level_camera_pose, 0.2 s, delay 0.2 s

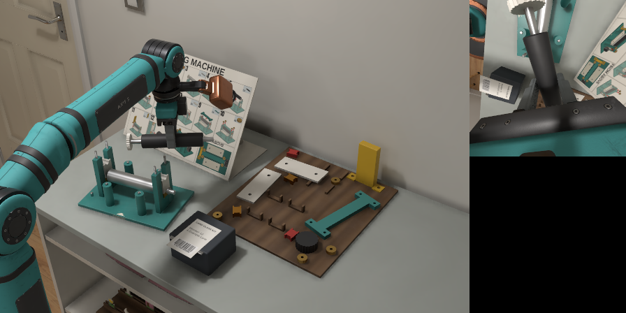R -187 904 1357, 1 100 0, 1 0 100, 35. Base. Camera 1117, -2 58 81, 100 3 0
R453726589501600500501500600035 B500500500

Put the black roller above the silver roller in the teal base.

R427731593500600500534500594001
